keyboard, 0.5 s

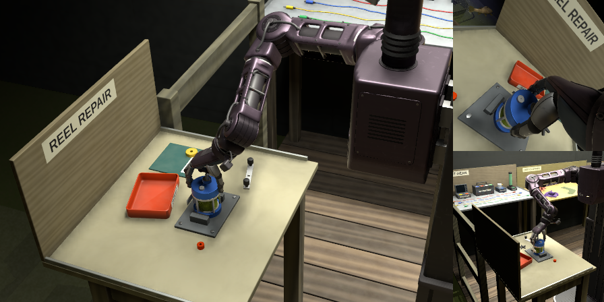R -106 986 1206, 0 100 0, -92 0 39, 66, tips 13 0 105, 20 79 106, 6 79 105, -8 34 55, -18 33 50. Base. Camera 1075, -3 59 81, 100 6 0

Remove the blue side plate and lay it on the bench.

> x18 thumb 1 20 -1 index -1 -7 1 middle 0 -8 -1 ring 0 0 -3 little 1 0 -2
